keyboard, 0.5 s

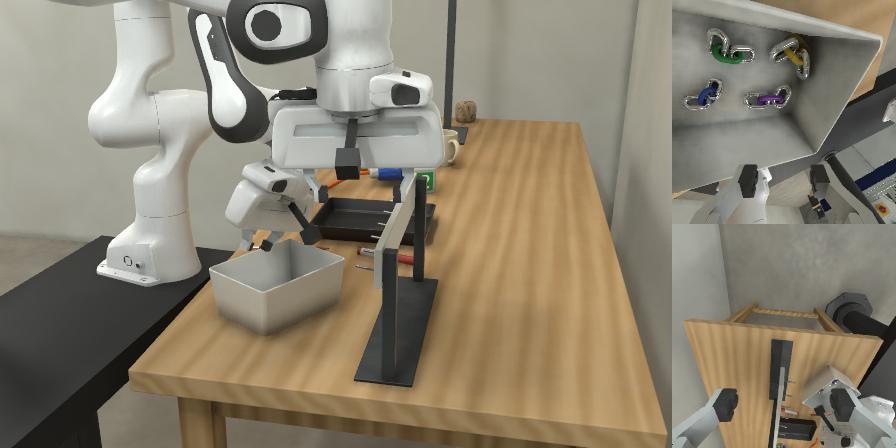R 26 289 886, 5 100 4, -99 4 14, 80. L -143 512 1277, -42 90 -12, -52 -35 -78, 45. Camera 639, 0 35 94, 100 1 0

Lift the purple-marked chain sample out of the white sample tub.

L> a5 f12 s4 i2 q5 j1
